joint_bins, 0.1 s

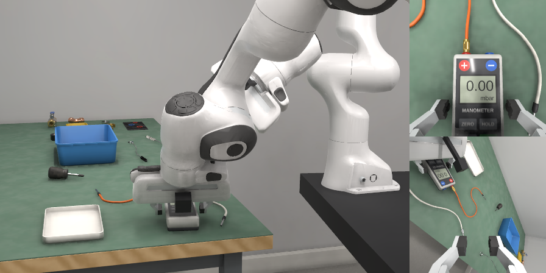R joints 68 -19 -36 153 -114 30 -118, 460 -108 207, 80 11 -58, 57 -41 71, 30. L joints -10 34 37 126 27 17 86, 569 66 27, 1 -49 -87, -100 -2 0, 80. Camera 622 1207 418, -9 -98 -20, -100 9 1

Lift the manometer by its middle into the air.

128 128 128 128 128 128 128 97 128 128 128 128 128 127 128 255
